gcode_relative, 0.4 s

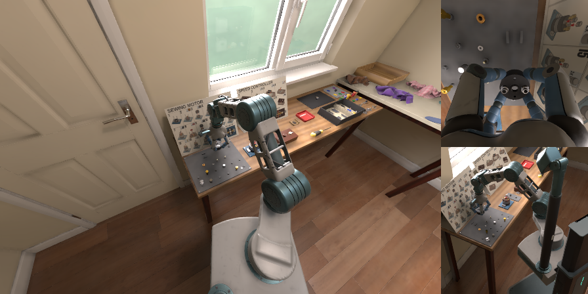R 611 176 811, 0 0 -100, 95 -32 0, 53, tips 0 -36 157, 37 0 157, 0 36 157, -36 0 157. Base. Head -1 50. Camera 18 163 1495, 64 -1 -77, -1 -100 0

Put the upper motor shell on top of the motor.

G91 G1 X2.8 Y-75.8 Z51.9 A0.0 B0.0 C0.0 S38.3
